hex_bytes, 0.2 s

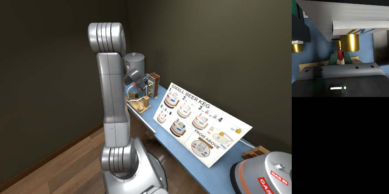R 8 590 609, 39 92 7, 64 -22 -73, 19. Base. Camera 1410, 0 71 70, 100 0 0

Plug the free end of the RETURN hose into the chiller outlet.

8017F880080C88981FB4D800804802
